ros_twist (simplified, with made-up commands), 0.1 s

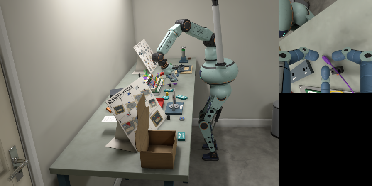R 275 379 927, -48 -36 -80, 64 48 -60, 30, tips 0 -23 132, 19 11 132, -20 12 133. Base. Camera 50 2565 1629, 22 -91 -34, -97 -21 -9

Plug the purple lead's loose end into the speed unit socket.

twist: {linear: {x: 0.001, y: 0.001, z: -0.012}, angular: {x: 0.00, y: 0.00, z: 0.00}}
gripper: {position: 0.030}
thumb: {thumb_x: 0.000, thumb_y: 0.000, thumb_z: 0.000}
index: {index_x: 0.000, index_y: 0.000, index_z: 0.000}
middle: {middle_x: 0.000, middle_y: 0.000, middle_z: 0.000}
cmd_vel: {linear: {x: 0.000, y: 0.000}, angular: {z: 0.00}}
